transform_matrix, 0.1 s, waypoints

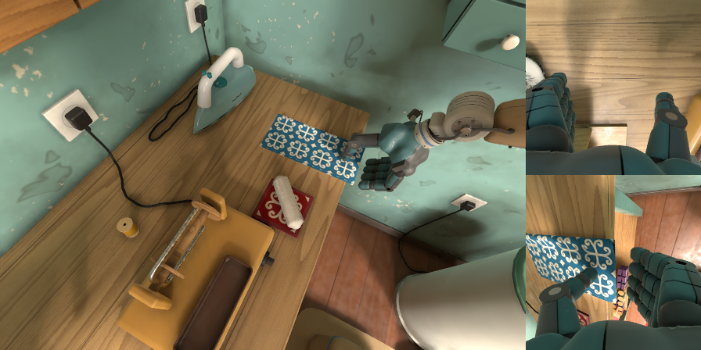R 332 -548 5, 41 1 -91, -91 0 -41, 59, tips 0 -44 180, 43 40 183, 14 40 183, -14 40 183, -43 40 183. L 661 242 77, 1 0 -100, 0 -100 0, 156, tips 0 97 180, 43 -93 183, 14 -93 183, -14 -93 183, -43 -93 183. Camera 443 -73 558, 17 -48 -86, -89 -44 7
right matrix: 0.000 -0.911 0.412 0.332 -1.000 0.002 0.006 -0.548 -0.006 -0.412 -0.911 0.005; gripper: 0.059; thumb: 0.000 -0.044 0.180; index: 0.043 0.040 0.183; middle: 0.014 0.040 0.183; ring: -0.014 0.040 0.183; little: -0.043 0.040 0.183
left matrix: 1.000 -0.003 0.014 0.661 -0.002 -1.000 -0.001 0.242 0.014 0.001 -1.000 0.077; gripper: 0.156; thumb: 0.000 0.097 0.180; index: 0.043 -0.093 0.183; middle: 0.014 -0.093 0.183; ring: -0.014 -0.093 0.183; little: -0.043 -0.093 0.183

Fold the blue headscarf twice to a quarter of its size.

right matrix: -0.002 -0.917 0.399 0.331 -1.000 0.006 0.008 -0.548 -0.010 -0.398 -0.917 0.003; gripper: 0.056; thumb: 0.000 -0.042 0.180; index: 0.043 0.038 0.183; middle: 0.014 0.038 0.183; ring: -0.014 0.038 0.183; little: -0.043 0.038 0.183
left matrix: 1.000 -0.002 -0.003 0.661 -0.002 -1.000 0.003 0.242 -0.003 -0.003 -1.000 0.077
